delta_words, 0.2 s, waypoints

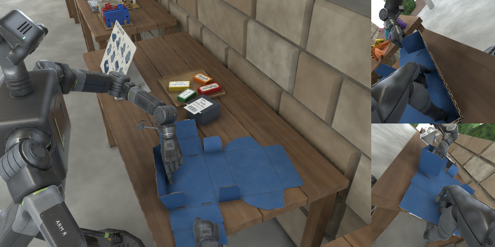R -10 976 644, -2 96 29, -7 -29 95, 30, tips 16 16 107, 16 78 108, 6 44 74, -10 40 66, -22 39 60. L -121 961 952, 0 100 1, -14 -1 99, 73, tips 15 12 122, 15 -107 123, 6 -44 74, -10 -40 66, -21 -39 60. Base. Camera 973, -4 61 79, 100 6 0

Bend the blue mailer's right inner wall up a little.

R left 1 up 22 away 2 tipaway 3 close 1t500500500i500500500m500500500r500500500l500500500 L left 2 down 9 tipaway 0 close 3t503496501i500495497m500500500l500500500 B500500500
